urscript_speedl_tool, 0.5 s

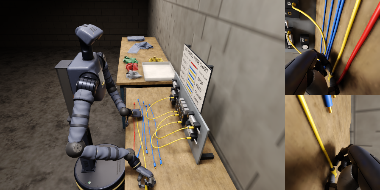R 39 988 517, 1 73 -68, 100 -1 0, 10, tips 17 29 106, 18 65 107, 6 44 74, -10 40 66, -21 39 59. L -39 988 1166, -5 74 68, -100 0 -7, 6, tips 17 -32 106, 18 -63 108, 6 -44 74, -10 -40 66, -22 -39 59. Base. Camera 989, 1 54 84, 100 -1 0

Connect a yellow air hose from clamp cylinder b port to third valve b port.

speedl(in_tool([0.000, 0.000, 0.000, 0.00, 0.00, 0.00]), a=5) # right
rq_move(249) # right
set_thumb([0.001, 0.011, -0.001]) # right
set_index([0.001, -0.014, -0.001]) # right
set_middle([0.000, 0.000, 0.000]) # right
set_ring([0.000, 0.000, 0.000]) # right
set_little([0.000, 0.000, 0.000]) # right
speedl(in_tool([0.000, 0.000, 0.000, 0.00, 0.00, 0.00]), a=5) # left
rq_move(255) # left
set_thumb([0.001, -0.015, -0.007]) # left
set_index([0.004, 0.017, -0.005]) # left
set_middle([0.000, 0.000, 0.000]) # left
set_ring([0.000, 0.000, 0.000]) # left
set_little([0.000, 0.000, 0.000]) # left
set_base([0.000, 0.000, 0.000])
